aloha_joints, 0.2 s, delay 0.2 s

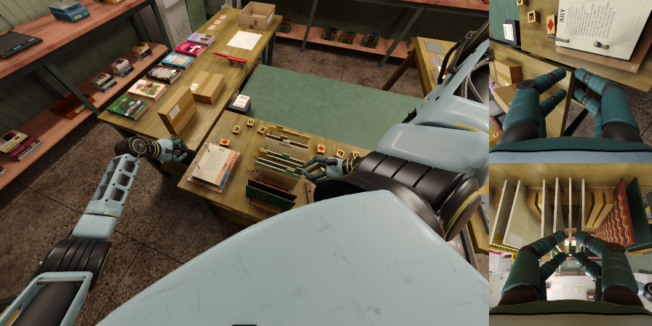R joints -34 118 -58 119 73 48 -101, 238 -396 163, 56 44 -70, -62 78 -1, 13, tips 19 -14 131, 19 14 131, -19 14 131, -19 -14 131. L joints 41 10 -43 62 -125 59 160, 596 2 148, 27 -54 -80, -63 53 -57, 11, tips 19 13 131, 19 -14 131, -19 -14 131, -19 14 131. Torso joints 915. Base. Head -30 60. Camera 111 -36 738, 43 -25 -87, -50 -87 0
[0.714, 0.174, -0.752, 1.080, -2.178, 1.025, 2.795, 0.10, 0.019, 0.013, 0.131, 0.019, -0.014, 0.131, -0.019, -0.014, 0.131, -0.019, 0.014, 0.131, -0.590, 2.052, -1.021, 2.078, 1.273, 0.835, -1.767, 0.11, 0.019, -0.014, 0.131, 0.019, 0.014, 0.131, -0.019, 0.014, 0.131, -0.019, -0.014, 0.131, 0.915, 0.000, 0.000, 0.000, -0.524, 1.047]

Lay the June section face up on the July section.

[0.714, 0.174, -0.752, 1.080, -2.179, 1.025, 2.795, 0.10, 0.019, 0.014, 0.131, 0.019, -0.014, 0.131, -0.019, -0.014, 0.131, -0.019, 0.014, 0.131, -0.590, 1.971, -0.937, 2.051, 1.286, 0.728, -1.785, 0.11, 0.019, -0.014, 0.131, 0.019, 0.013, 0.131, -0.019, 0.014, 0.131, -0.019, -0.014, 0.131, 0.915, 0.000, 0.000, 0.000, -0.523, 1.047]
